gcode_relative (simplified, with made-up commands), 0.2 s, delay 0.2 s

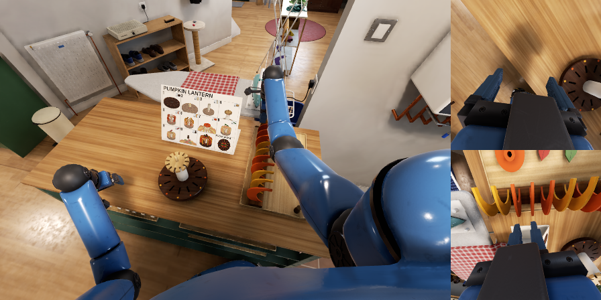R 677 -390 1060, 3 0 -100, -91 41 -2, 22. L 537 312 1029, 37 8 -93, 20 -98 0, 94. Base. Camera 101 -23 1681, 57 -18 -80, -30 -95 0

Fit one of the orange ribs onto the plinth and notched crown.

T1 G91 G1 X0.8 Y-3.9 Z-12.1 A0.0 B0.2 C-0.6 S21.6
